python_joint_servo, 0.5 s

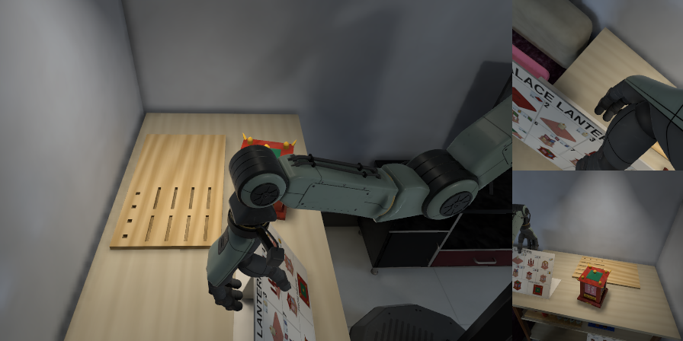R joints -39 38 73 1 -104 12, 536 405 253, -46 -20 -87, 76 41 -50, 78, tips 20 6 149, 27 103 150, 5 102 150, -16 101 145. Torso joints 789. Base. Camera 420 727 846, 28 -70 -66, -92 -40 3
arm.servo_j([-0.678, 0.660, 1.277, 0.009, -1.810, 0.208])
arm.gripper.move(0.078)
arm.move_thumb(0.020, 0.006, 0.149)
arm.move_index(0.027, 0.103, 0.150)
arm.move_middle(0.005, 0.102, 0.150)
arm.move_ring(-0.016, 0.101, 0.145)
torso.move(0.789)
base.move(0.000, 0.000, 0.000)

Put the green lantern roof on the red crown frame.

arm.gripper.move(0.064)
arm.move_thumb(0.020, 0.011, 0.149)
arm.move_index(0.027, 0.094, 0.150)
arm.move_middle(0.005, 0.092, 0.150)
arm.move_ring(-0.016, 0.091, 0.145)
